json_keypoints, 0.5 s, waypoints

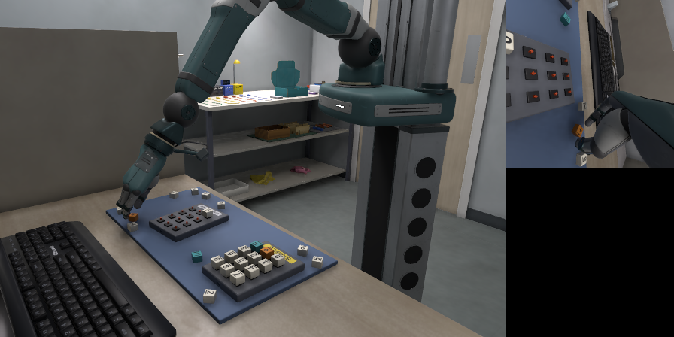R 677 218 37, 33 -35 -88, 53 84 -14, 13, tips 15 27 124, 16 67 126, 6 43 74. Camera 586 1008 365, -21 -93 -30, -98 22 0
{"arm": {"points": [637.6, 260.7, 142.2, 668.2, 204.4, 39.4, 686.0, 232.3, 34.8], "thumb": [15.0, 26.6, 124.3], "index": [15.6, 66.9, 125.7], "middle": [5.9, 43.1, 74.0]}}

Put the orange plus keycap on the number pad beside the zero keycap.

{"arm": {"points": [637.4, 260.7, 131.6, 668.2, 204.4, 28.9, 686.1, 232.5, 24.3], "thumb": [15.2, 26.2, 124.3], "index": [15.4, 67.2, 125.7], "middle": [5.7, 43.4, 73.4]}}
